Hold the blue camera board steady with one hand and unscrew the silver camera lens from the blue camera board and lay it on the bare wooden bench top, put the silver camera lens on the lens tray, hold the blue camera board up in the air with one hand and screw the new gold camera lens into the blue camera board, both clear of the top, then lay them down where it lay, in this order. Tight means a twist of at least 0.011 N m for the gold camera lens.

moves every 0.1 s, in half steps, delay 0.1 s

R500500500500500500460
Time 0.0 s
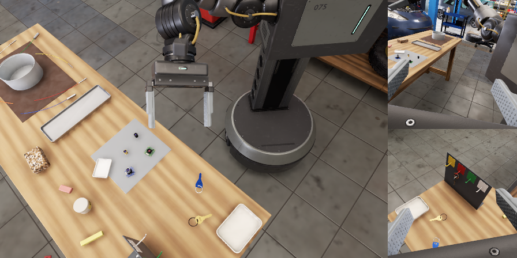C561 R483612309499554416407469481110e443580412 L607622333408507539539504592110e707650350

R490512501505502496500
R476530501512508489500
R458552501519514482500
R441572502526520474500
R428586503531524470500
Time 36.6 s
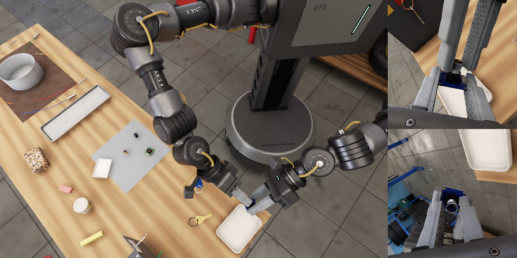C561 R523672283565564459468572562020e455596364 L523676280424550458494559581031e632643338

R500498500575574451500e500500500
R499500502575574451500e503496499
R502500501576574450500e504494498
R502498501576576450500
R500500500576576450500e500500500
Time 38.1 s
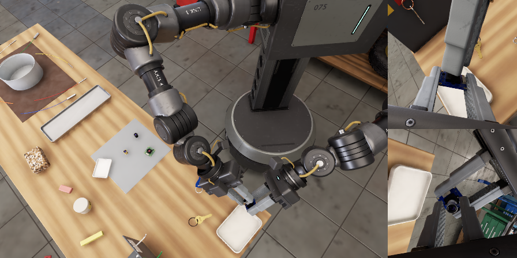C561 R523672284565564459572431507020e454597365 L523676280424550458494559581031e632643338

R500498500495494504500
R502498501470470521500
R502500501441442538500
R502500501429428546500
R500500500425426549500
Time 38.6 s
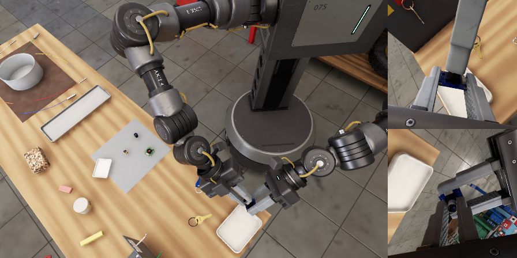C561 R523672284565564459576446536013e455596364 L523676280424550458494559581031e632643338

R500498500424424550500
R500498500424426550500
R502498501424426550500
R502500501425426549500
R502500501426426550500
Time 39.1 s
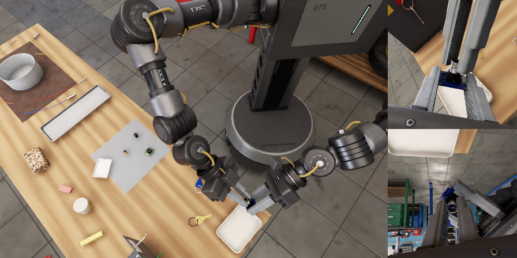C561 R523672284565564459537520591013e459591362 L523676280424550458494559581031e632643338

R502500501424426550500
R502498501424424550500e523476487
R502498501424424550500
R502500501424426550500
R502500501425426549500
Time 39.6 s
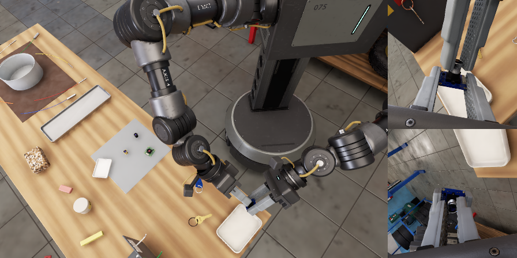C561 R523672284565564459460575553013e464585359 L523676280424550458494559581031e632643338

R500500500425424549500e509494494
R500500500425424549500e497502501
R501500503425426549500e496502502
R501500503424426550500e496504502
R502500501424426550500
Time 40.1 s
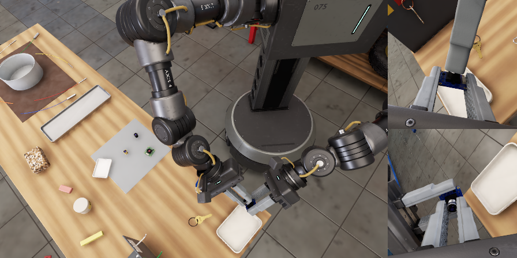C561 R523672284566564459425554462013e466584358 L523676280424550458494559581031e632643338

R502498501424426550500e501500498
R500500500426426550500e497502501
R499500502425424549500e497504501
R499500502424424550500e499502502
R502500501424426550500e503498499
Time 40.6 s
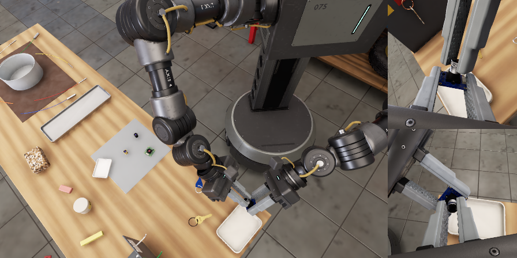C561 R523672284566564459465478409013e466584358 L523676280424550458494559581031e632643338

R502498501424426550500
R502498501435434544510
R500500500485484512507
R500500500541538474500
R500500500569568454500
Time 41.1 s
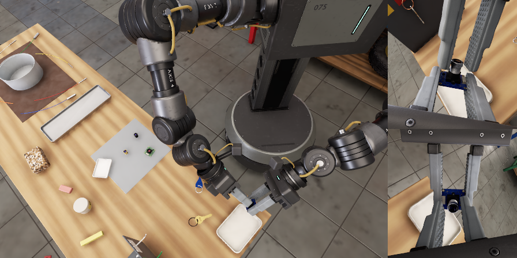C561 R523672284565564459523432431023e468582357 L524676280424550458494559581031e632643338

R500500500576576450500
R500500500576576450500
R500500500576576450500
R500500500575574451500
R500498500575574451500
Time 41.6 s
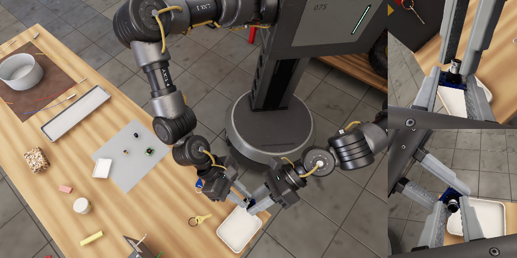C561 R523672284565564459451495413020e462587360 L523676280424550458494559581031e632643338

R500498500575574451500
R502500501576576450500
R501500503576576450500
R500500500575574451500
R500498500575574451500
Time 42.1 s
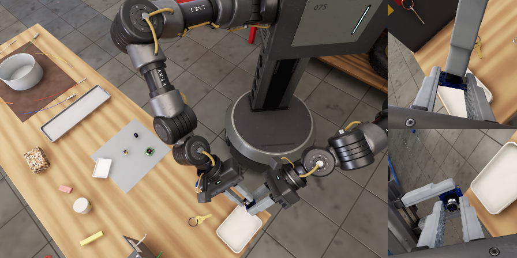C561 R523672284565564459426564481020e458592363 L523676280424550458494559581031e632643338

R500500500576574450500
R500500500576576450500
R500500500575576451500e496504502
R502498501575576451500
R502498501575574451500e504494498
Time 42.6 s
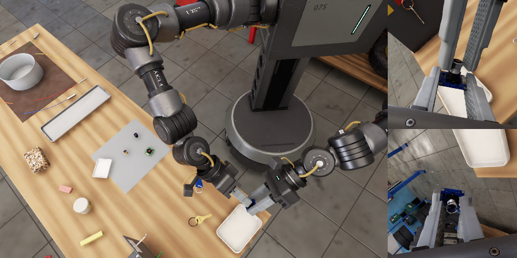C561 R522672284565564459476569569020e455596364 L523676280424550458494559581031e632643338

R500500500576574450500
R500500500576574450500e504494498
R500500500575574451500
R502498501576576450500e500498500
R502500501576576450500
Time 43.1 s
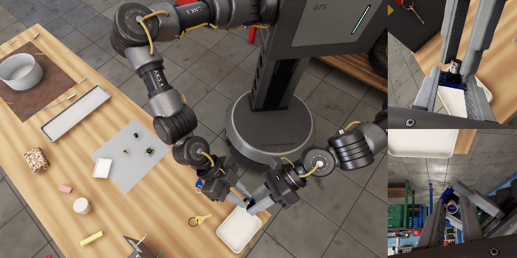C561 R523672284565564460550504587020e455596364 L523676280424550458494559581031e632643338

R500498500574574450500e500500500
R498500499575574451500
R500500500571570454500
R502500501546546470500
R502500501518516488500
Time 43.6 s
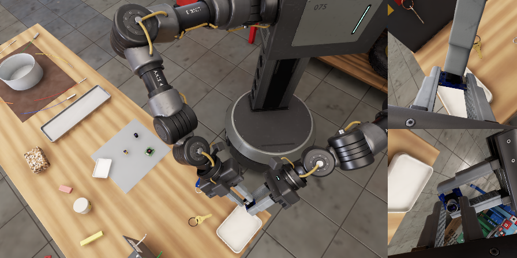C561 R523672283565564459574436518020e454597365 L523676280424550458494559581031e632643338

hold
hold
hold
R499498502500500500490
R499498502495496504500
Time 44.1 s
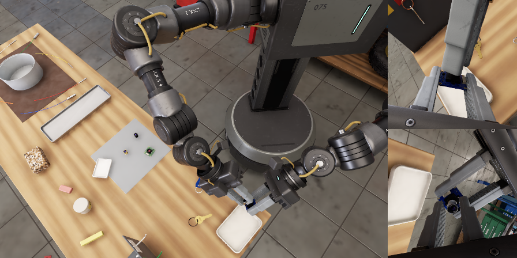C561 R523672284566564460572431507020e454598365 L523676280424550458494559581031e632643338

R500498500470472521500
R502500501441444538500
R502500501428428548500
R502500501424424550496e517474489
R500498500424424550500
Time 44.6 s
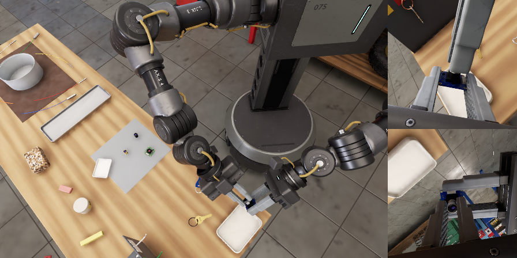C561 R523672284565564459572465560013e455596364 L523676280424550458494559581031e632643338

R502498501424426550500
R502498501424426550500
R502500501426426550500
R502500501425424551500
R502500501424424550500
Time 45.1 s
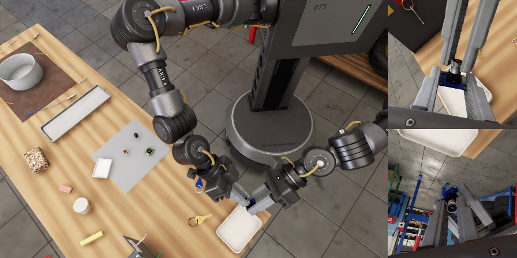C561 R522672284565564459523535591013e459590362 L523676280424550458494559581031e632643338

R502500501425426549500
R502498501425426549500
R502498501425426549500
R502500501424424550500
R502500501424424550500e514488493
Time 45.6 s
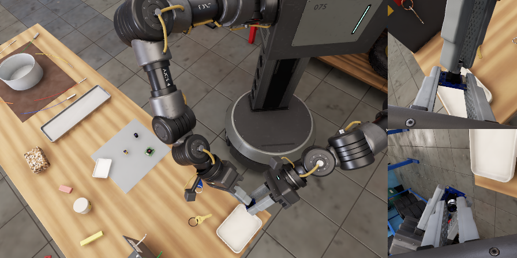C561 R522672284565564459443577528013e464585359 L523676280424550458494559581031e632643338

R502500501424426550500e503498499
R502500501424426550500e500500500
R502500501426424550500e500500500
R502500501426424550500
R502500501425426549500e497504501
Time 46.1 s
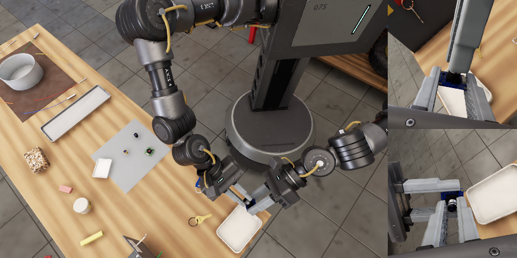C561 R523672284565564459429533438013e466583358 L523676280424550458494559581031e632643338

R500500500424426550500e496502502
R499500502424424550500e496502502
R499500502424424550500e500500500
R502500501424424550500e500500500
R502500501424426550500
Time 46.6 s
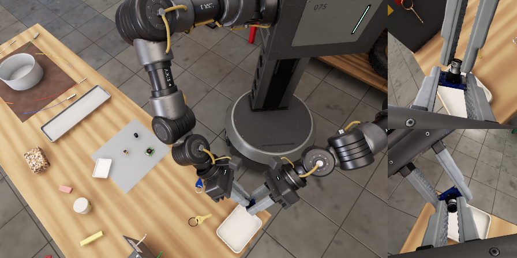C561 R522672284565564459488455411013e466583358 L523677280424550458494559581031e632643338

R502500501435436544510
R502500501486486510507
R500500500541540474500
R500500500571568454500
R500500500576574450500
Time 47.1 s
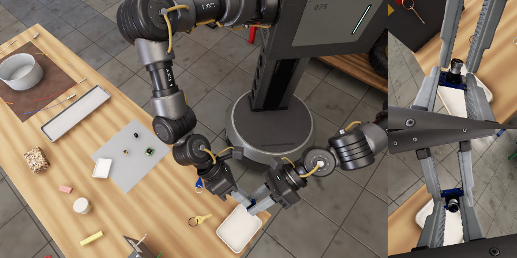C561 R523672284565564459504444417020e467583358 L524676280424550458494559581031e632643338

R500500500576576450500
R500498500575576451500
R500498500575576451500
R500500500576576450500
R500500500576576450500
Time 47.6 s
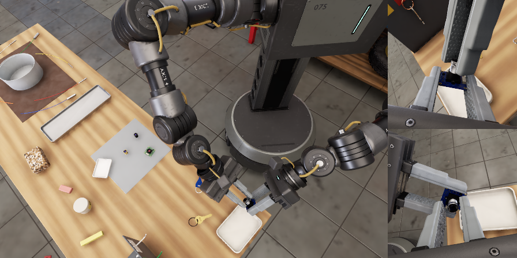C561 R523672284565564459436518426020e461588361 L523676280424550458494559581031e632643338

R500500500576576450500
R502500501576576450500
R502500501576574450500
R500498500576576450500
R500500500575576451500
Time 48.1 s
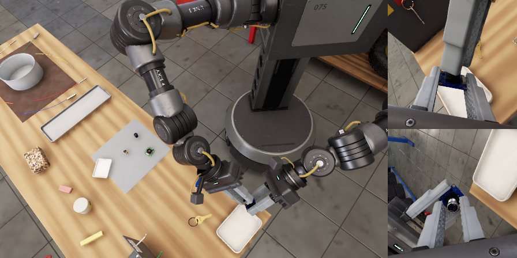C561 R523672284566564460434574510020e457593363 L523676280424550458494559581031e632643338

R500500500575574451500
R500500500576576450500e496506502
R500498500576576450500e499500502
R502498501576574450500e503494499
R502500501575574451500
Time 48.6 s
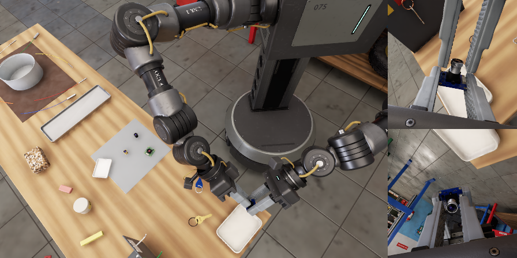C561 R523672284565564459492559580020e455596364 L523676280424550458494559581031e632643338

R500498500575574451500e500498500
R499500502576576450500
R500500500576576450500e500500500
R502500501576576450500e500502500
R503498499575574449500e504494498
